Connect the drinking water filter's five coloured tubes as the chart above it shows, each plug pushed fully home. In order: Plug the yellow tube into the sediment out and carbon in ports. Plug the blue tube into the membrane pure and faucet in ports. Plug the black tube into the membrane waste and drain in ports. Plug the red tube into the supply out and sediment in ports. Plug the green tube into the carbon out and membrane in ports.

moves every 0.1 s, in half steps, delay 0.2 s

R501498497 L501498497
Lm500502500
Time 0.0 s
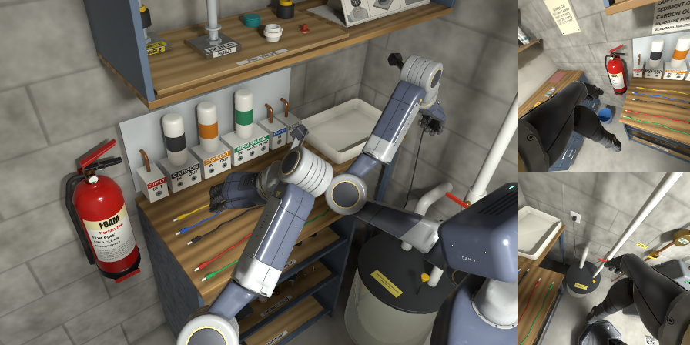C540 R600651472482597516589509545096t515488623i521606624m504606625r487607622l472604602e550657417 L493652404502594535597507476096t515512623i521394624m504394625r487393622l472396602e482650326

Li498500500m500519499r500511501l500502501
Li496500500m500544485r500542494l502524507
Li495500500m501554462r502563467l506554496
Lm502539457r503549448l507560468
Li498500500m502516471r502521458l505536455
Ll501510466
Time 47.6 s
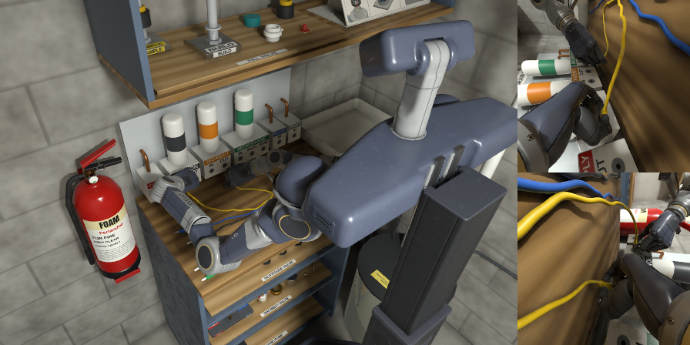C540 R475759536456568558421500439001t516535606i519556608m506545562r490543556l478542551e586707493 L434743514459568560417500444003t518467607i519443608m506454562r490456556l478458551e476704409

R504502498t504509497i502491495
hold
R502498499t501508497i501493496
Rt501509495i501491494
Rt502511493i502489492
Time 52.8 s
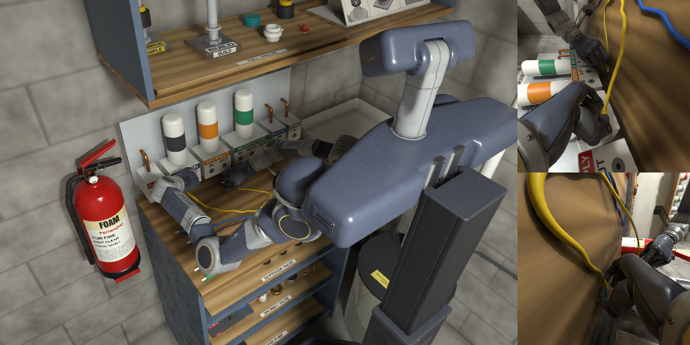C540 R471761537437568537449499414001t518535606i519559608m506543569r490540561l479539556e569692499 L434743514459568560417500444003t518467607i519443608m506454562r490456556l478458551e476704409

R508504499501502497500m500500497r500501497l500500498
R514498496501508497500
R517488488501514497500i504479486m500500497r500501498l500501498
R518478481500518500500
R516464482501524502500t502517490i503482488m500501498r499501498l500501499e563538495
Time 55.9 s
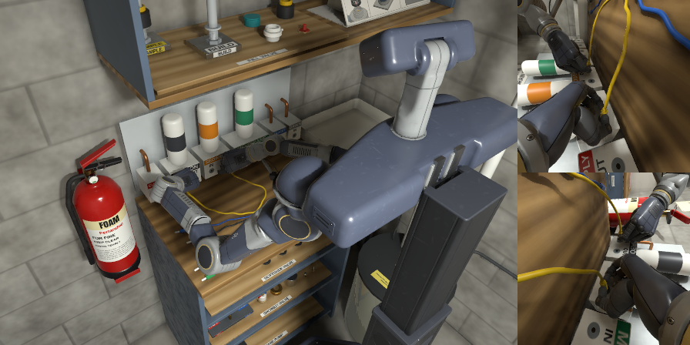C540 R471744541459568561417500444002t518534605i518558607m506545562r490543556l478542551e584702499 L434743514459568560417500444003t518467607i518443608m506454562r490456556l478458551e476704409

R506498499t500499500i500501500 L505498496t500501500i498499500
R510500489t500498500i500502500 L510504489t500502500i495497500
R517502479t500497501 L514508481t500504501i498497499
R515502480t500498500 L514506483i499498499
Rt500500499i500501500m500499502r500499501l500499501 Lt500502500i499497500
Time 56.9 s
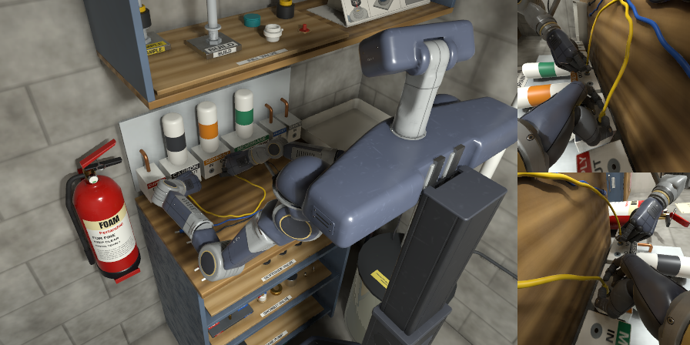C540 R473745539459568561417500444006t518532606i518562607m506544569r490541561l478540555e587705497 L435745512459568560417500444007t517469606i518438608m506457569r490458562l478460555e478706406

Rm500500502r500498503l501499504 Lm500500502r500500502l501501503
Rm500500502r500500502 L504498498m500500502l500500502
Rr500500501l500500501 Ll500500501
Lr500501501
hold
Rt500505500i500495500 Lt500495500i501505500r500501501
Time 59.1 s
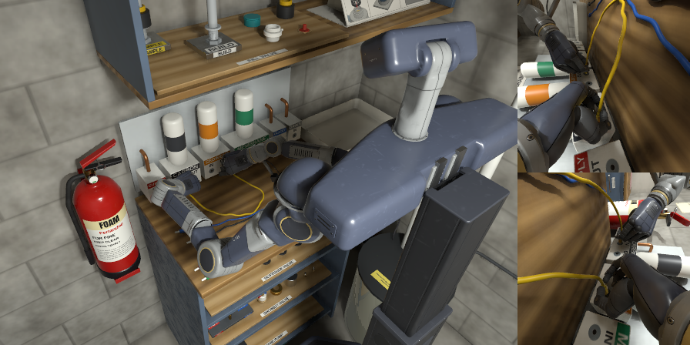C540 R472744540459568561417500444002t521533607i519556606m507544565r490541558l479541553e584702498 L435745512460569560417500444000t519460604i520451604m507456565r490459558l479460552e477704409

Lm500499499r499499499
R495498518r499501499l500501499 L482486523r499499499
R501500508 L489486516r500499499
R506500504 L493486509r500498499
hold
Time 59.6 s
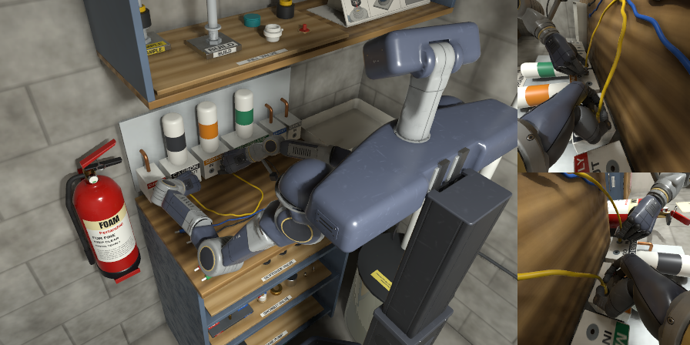C540 R471744540459568561417500444002t522534607i519556606m507545563r490542556l478542551e584702498 L435745512460569560417500444000t519460604i520451605m507455563r490458556l478459551e477705409

R504500505
hold
hold
Rt499520487i503484490r500501500l500500501 L498486505
Rt498512492i502492495m500499504r500500503l501499503 L504486498t500492496i501505497m500500502r500502503l501501502e495500489
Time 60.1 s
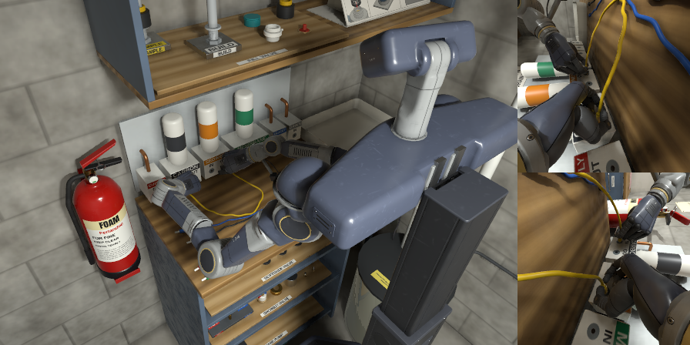C540 R471744540459568561417500444002t522534608i519556606m507545563r490542556l478542551e584702498 L435745512460569560417500444000t519460604i520451605m507455563r490457556l478458551e478705408

Rt496500497i499504500m500500507r500499504l501497504 L506488498t499503501i499493501m500501508r500502507l501502506
Rt495493500i498510501m500499510r500498507l501498507 L506490498t498509503i498487502m500501507r500502506l500502505
R503498503500500500500t495492502i498511502r500499504 Lt498510503i498487502m499500506
Rt497492502m500500502l500500504 Lt498508502i498491501m499500505r500500502l500500502
Rt499498499i499502500m499500501r500500502 Lt499503499i499498500m500501504r500500502
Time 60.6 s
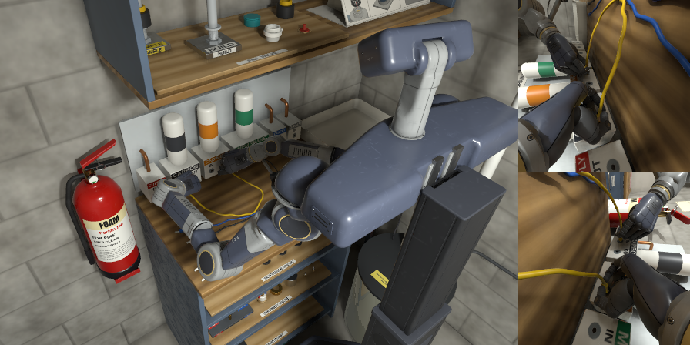C540 R471744541459568561417500444008t518530606i518563607m507543572r490541562l479539557e585703498 L435744512459568561417500443002t518466607i518441607m507456570r490459562l478461556e478706406

Ri500499500 Lt500499499i500501500m500500502r500500502l501500502
Ri500499500r500500502 Lr500500502
Rm500500501 Ll500500502
Rr500499501 L504500498r500501501l500500501
Lr500501501
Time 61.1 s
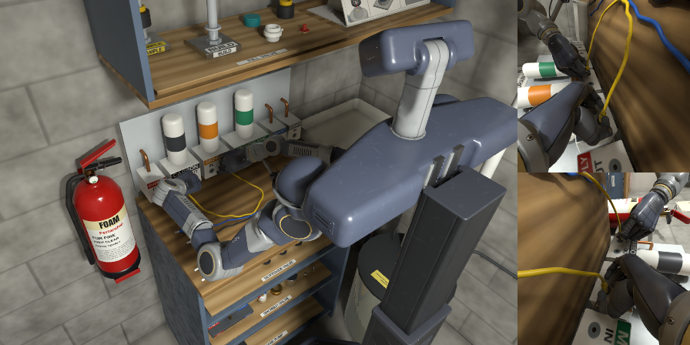C540 R471744541459568561417500444013t517527606i517567608m506543574r490540566l478539559e585703498 L436744512459568560417500444007t517469607i518437608m506456574r490460566l478461560e478706406

Rr500500501
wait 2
L503496497t500496500i500505500
hold
Li501505500
L502498499t501502500i501505500
Li501505500
Lt501494496i501506496m500500499r500500499l500500499
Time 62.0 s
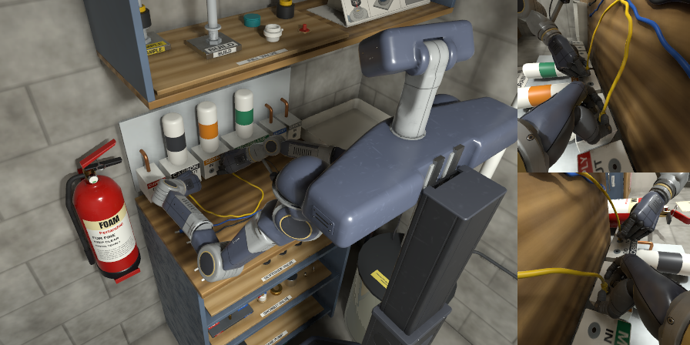C540 R471744541459568561417500444013t517527606i517567608m506543574r490540566l478540559e585703498 L436744511459568560417500444002t517466607i518442608m506456574r490460566l479461560e478706405

Lt501486492i502511492m500500497r500500497l501500497
L500498500t502480488i503515488
L499498503t502483491i503514491m500500497r500500497l501499497
L499496507t501487494i502511494m500500497r500500497
L495496513t501485491i502513492m500500497r500500497l500500498
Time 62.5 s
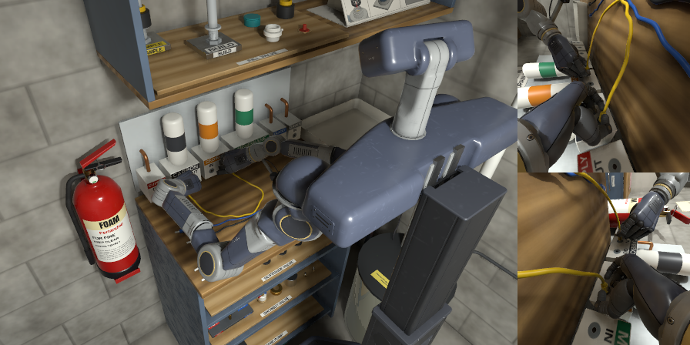C540 R471744541459568561417500444013t517527606i517567608m506543574r490540566l478540559e585703498 L436744511459569560418500443001t518466606i519444608m506456571r490460563l479461557e478706406

L490496517t501482490i503515491m500500497r500500497l500500498
L485496520t500480488i503516490m500500497l500500498
L483496521t499478486i503517489m500500497r500499497l500499498
L483496521t499476484i503519488m500500497l500499498
L482496523m500500497l500499498
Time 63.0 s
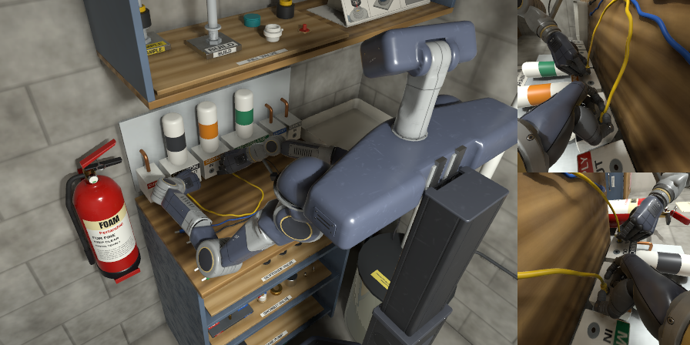C540 R472744540459568561417500444013t517527606i517567608m506543574r490540566l478540559e584702498 L435744513460569560417500444000t522466607i520446605m506456566r490460559l479460553e476704409

L481496521i504518491m500499498r500499499
Li503517492l500499499
L488496507
L495496498t497478486r499499499
L495498498
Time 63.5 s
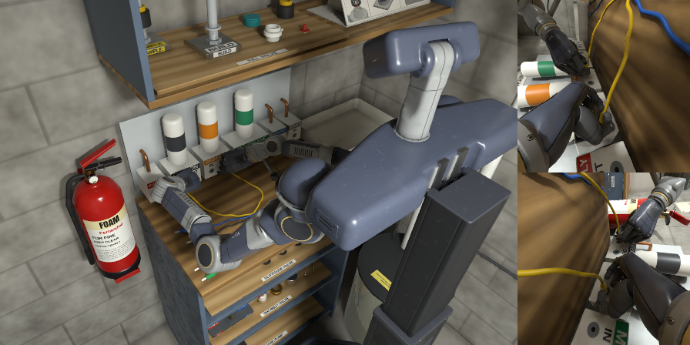C540 R472743540459568561417500444013t517527606i517567608m506543574r490540566l478540559e584702498 L435744514460569560417500444000t524465606i520447603m506455563r490459557l478458551e476704409

hold
hold
hold
L496498500t499478485r500499500
R504496498500502500500 L498494494t498484491i502511494m500500502r500500501l500501501
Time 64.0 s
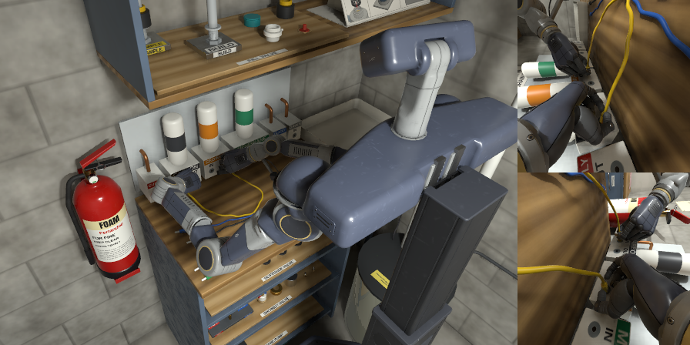C540 R472744541459568561417500444013t517527606i517567608m506543574r490540566l478540559e584702498 L435744514460569560417500444000t523465607i519446605m506455563r490458556l478458551e477704408

R514484492500510500500 L501482487500492500500t497497497i500498500m500501505r500501506l501501503
R527470486500518500500 L508470477500484500500t496507500i498488501m500503509l501503506
R543464488500528500500 L513464468501476502500t495509499i498487501m500502508r500501504l501502507
R557466495500536500500 L515468463501472502500i498490502m500501504r500502504
R568472501500538500500 L510476463500470500500t498504500m500499503l500500502
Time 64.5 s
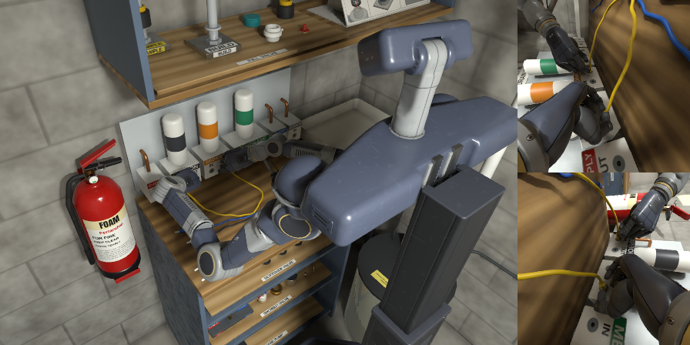C540 R477739540468569565410500456013t517527606i517567608m506543574r490540566l478540559e589707495 L436739509453568556424500435007t519469606i518436607m506458571r490459562l479461557e480709402

R576480509500538500500 L506482465500470500500i499500500r500500502l500500501
R583486516502538499500 L504486463500470500500i500501500r500499502
R589488518502540499500 L504490459500470500500
R593490519500540500500 L503494457500470500500
R598494521499538498500 L503496455500470500500
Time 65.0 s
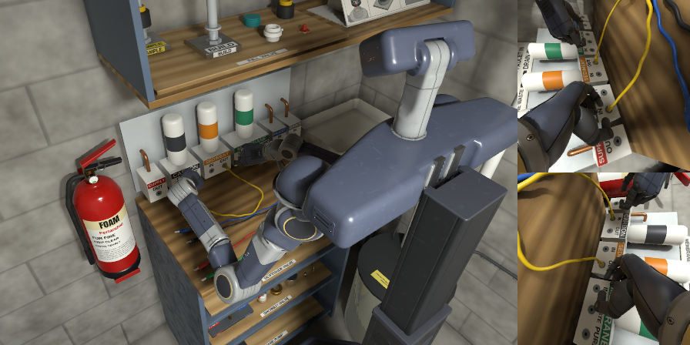C540 R496734542490568572401499486013t517527606i517567608m506543574r490540566l478540559e598716481 L437734499440568542443500418013t517473606i517433608m506457574r490460565l478461559e492716395

R600500524501538497500 L501500456500470500500
R598504525501538497500 L499506457500470500500
R596508526499538498500 L498510460498470501500
R594512527500538500500 L499512461498470501500
R591516524502538499500 L499516463500470500500
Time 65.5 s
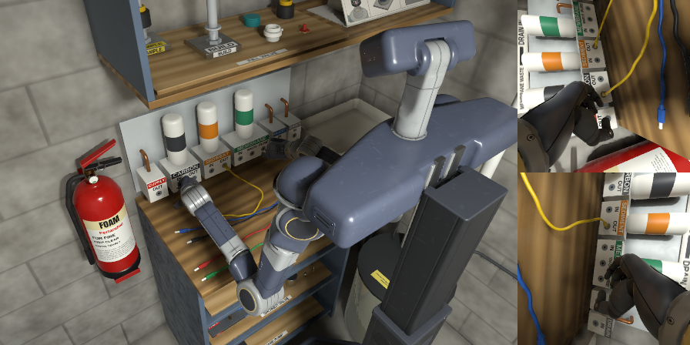C540 R527733549519569570404500526013t517527606i517567608m506543574r490540566l478540559e605721469 L436735485430568521471500404013t517473606i517433608m506457574r490460566l478461559e506720392

R586518524501538497500 L498520464500470500500
R578522523499538498500 L497522468499470503500
R568524521500538500500 L497526473498470501500
R555528517500538500500 L496532480500470500500
R544530516500538500500 L496534485500470500500
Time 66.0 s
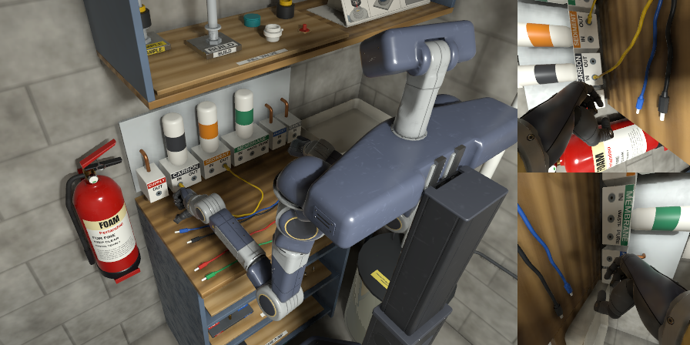C540 R548738554541568560417500556013t517527606i517567608m506543574r490540566l478540559e608722462 L435740477427568503497500400013t517473606i517433608m506457574r490460566l478461559e516722391

R532534513500538500500 L497536488500470500500
R518534507501534497500 L498534494500472500500
R508520503502522499500 L499520498501482502500
hold
L503498497500500500500
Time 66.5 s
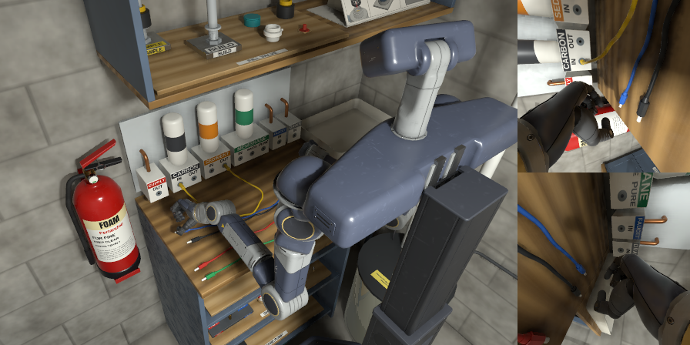C540 R558747557559568544440500580013t517527606i517567608m506543574r490540566l478540559e605721467 L433750473429568483523500403013t517473606i517433608m506457574r490460566l478461559e516722392

hold
hold
L500500500
hold
R499500498
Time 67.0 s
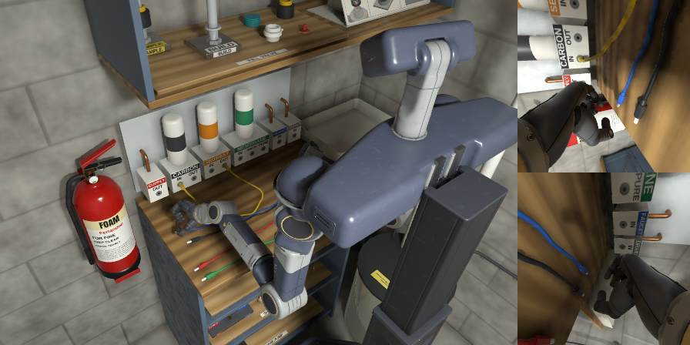C540 R558747557559568543442499581013t517527606i517567608m506543574r490540566l478540559e605721467 L433750473429568482524500403013t517473606i517433608m506457574r490460566l478461559e517722392

R499502498
hold
hold
hold
R484502503500486500500e506498508 L491514508
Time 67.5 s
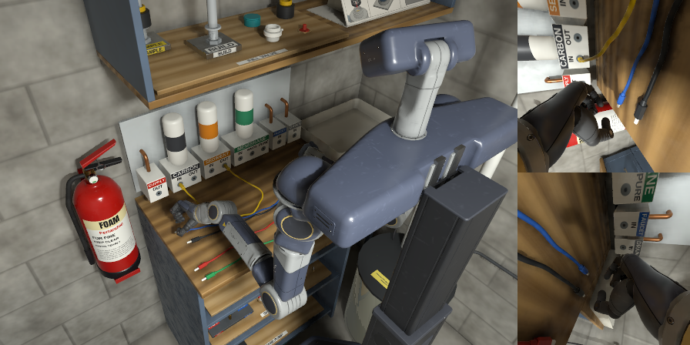C540 R558748557559568543442499581013t517527606i517567608m506543574r490540566l478540559e605721467 L433750473429568482524500403013t517473606i517433608m506457574r490460566l478461559e516722392

R466508508500472500500e507500506 L484528518500498500500
R468520507500468500500 L487540514
R477530503500470500500 L498544505
R489542500500482500500 L517532504
R497550499 L533518505
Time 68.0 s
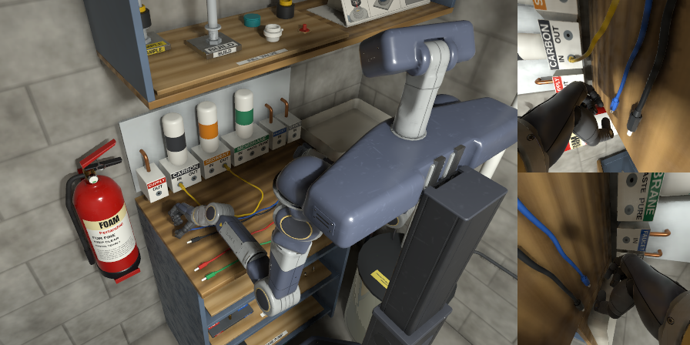C540 R550753560548568556424500565013t517527606i517567608m506543574r490540566l478540559e607721466 L431759476429568481525500403013t517473606i517433608m506457574r490460566l478461559e513722393

R498536501 L531510506
R495518504 L524506505
R494512502 L513504501
R498512501500498500500
R500508500
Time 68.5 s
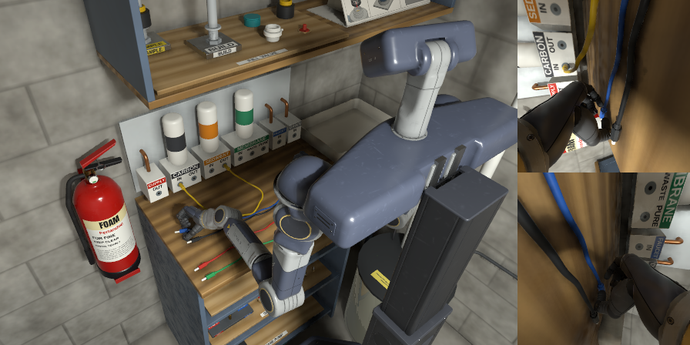C540 R550761560548568556424500565014t517527606i517567608m506543574r490540566l478540559e606721467 L437761477429568482525501403013t517473606i517433608m506457574r490460566l478461559e515722393

Rt501501500
Lt501500500
Rt501500501 Li500500499
hold
Rt501504501i500497501 Lt501496501i501504500
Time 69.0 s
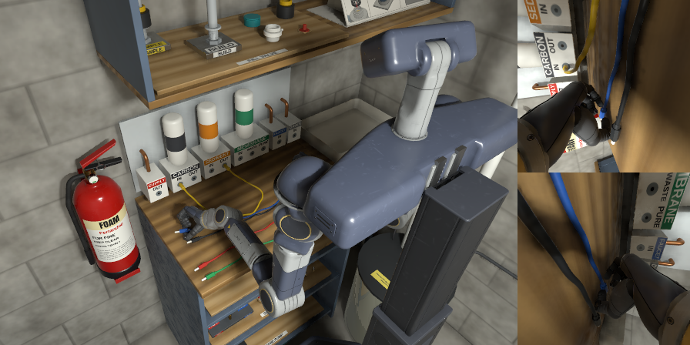C540 R549761561547568557423500564013t516527606i517567607m506543574r490540566l478540559e606721467 L437761477429568482525501403013t517473606i517433608m506457574r490460566l478461559e515722393

R503504497i500496501 L502502499t501495501
R504502498t501504500i500495500 Li500505500
R504504498t501503500i501495500 L501502497i500505500
Ri501495500 Li501505500
Rt501502500i501495500 L501502497t501498500i501505500
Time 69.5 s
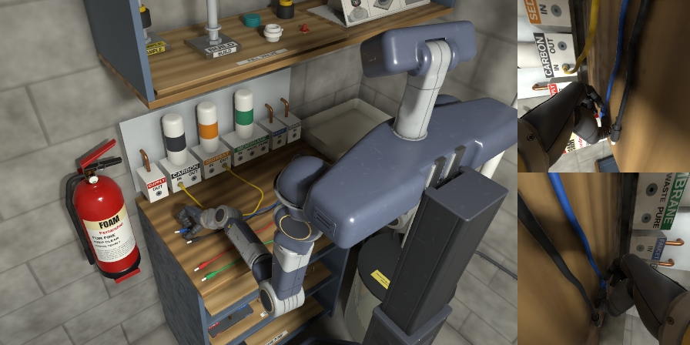C540 R549761561547568557423500564007t517531606i518563608m506543574r490540566l478540559e606721467 L437761478429568482525500403007t517469607i518437608m506457574r490460566l478461559e515722393

Rt501502500i501495500 Lt501497500i501505500
Rt500503500i500495500 Li500505500
Rt500502498i500496498 Lt501497498i501504498
Rt501510494i502489493m500500498r500500497l501500498 Lt502489493i502511493m500500497r500500497l501500498
Rt503518489i504482487m500500497 Lt503481488i504518487
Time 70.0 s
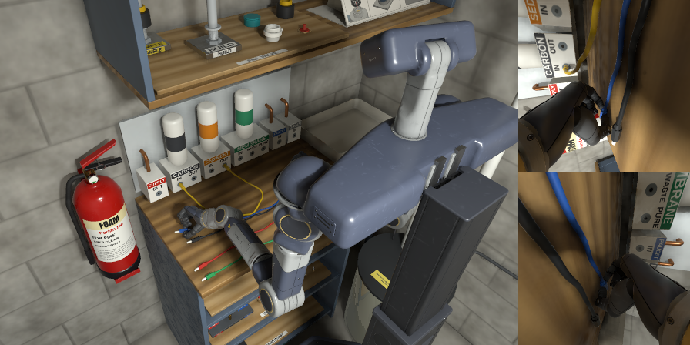C540 R549761561547568557423500564002t517534606i518560608m506543574r490540566l478540559e606721467 L437761478429568482525500403003t517467607i518442608m506457574r490460566l478461559e515722393

Rt503519488i505480486m500500497r500500497l501500497 Lt503479487i504519486m500500497r500500497l501500497
Rt503520488i505479486m500500497r500500497 Lt503478487i505521486m500500497r500500497
Rm500500497r500500497l500500498 Lm500500497l501500497
Rm500500497r500500497l500500498 Lm500500497r500500497
R504500498i505478485m500500497r500500497l500500498 L502498499m500500497l500500498
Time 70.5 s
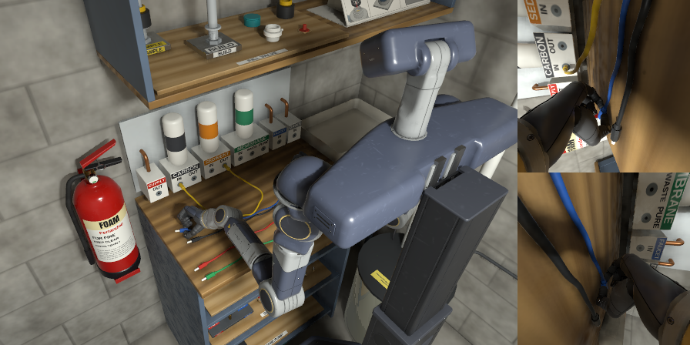C540 R549761561547568557423500564001t517535605i518559608m506543569r490540562l479540556e606721467 L437761478429568482525500403001t518465606i518443607m506457569r490460561l479461556e515722393

R502482499498494501500 L507480506500506500500m500500497r500499497l500500498
R499460503500486500500m500500497r500501497l500501498 L513460514500514500500t502480488i504519487m500500497l500499498
R495448504500476500500t502516490i504482487m500500497l500501498 L521446524500522500500t501484491i503515490m500500497r500499497l500499498
R494448502500468500500t502512493i503486490m500500497r500501497l500501498 L529446531500528500500t501489494i502511493m500500497l500499498
R493450505500464500500t501509495i502488492m500501498r500501498l500501498 L534450538500532500500t501491495i502510494m500499498r500499498
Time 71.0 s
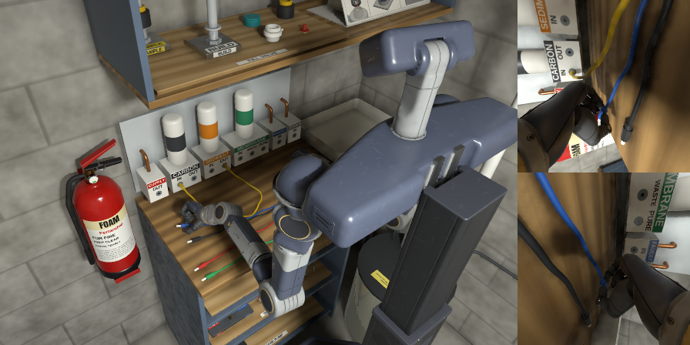C540 R548754561541568561417500556001t517535606i518559609m506543565r490541558l478541552e608722465 L440754481428568489515500401001t518465606i519443608m507457564r490459558l479460552e515722393

R492454506500462500500t502512494i503486491 L540454542500532500500t502488494i503512494l500499499e478496501
R490460507500462500500t502514492i504484490m500502499r500502499 L545458548500532500500m500498500r499498499
R488466507500464500500t502517490i504483488 L548464551500532500500m500499500l500499500
R488470507500464500500t502519489i504481487 L553468558500534500500i494508495
R486474508500462500500t502521487i505479484 L556472559500534500500t503489495
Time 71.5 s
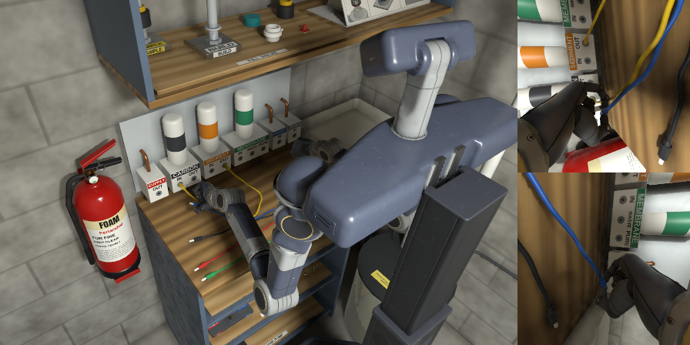C540 R544743564518568571403500524002t518535606i518558608m506545562r490543555l478542551e610721465 L451742495428568511485500401000t516465606i527445608m506455562r490457555l478459551e510721394

R484480509500462500500 L559476562502532499500
R484486509500462500500t503522487i505478484 L558480564502532499500t503487493i499513492
R483490512501462502500 L559484566500532500500t503485491i501515490
R483494512500464500500 L559486566500532500500t502487493i501513492
R482498514500464500500 L560492568502534499500t502484491i502515490
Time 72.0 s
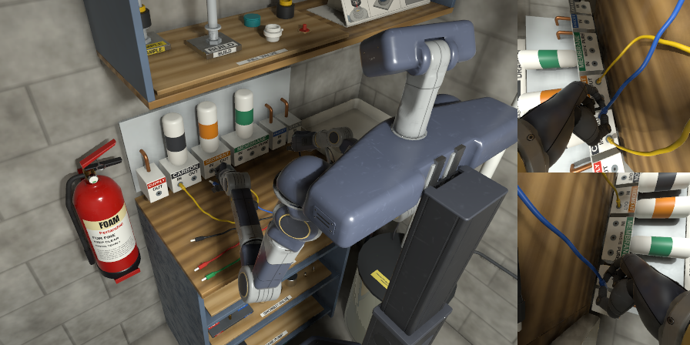C540 R539738567491568573401500488002t518535606i518558609m506545562r490543555l478542550e612719474 L467736513434568533455499411001t517465606i519443608m506455562r490457556l478458551e499718400

R480504515498462501500 L555494568502534499500t502482490i504517489
R478510516498462501500 L553498567500532500500t502480488i504519487
R477514518500464500500 L550500566500532500500t502478486i504521485
R476518519500464500500t502521487i505480485 L547504565501534497500t503477485i505522483
R478520520500466500500t502516490i504483488m500500499l500501500 L541506559501530497500e464454557
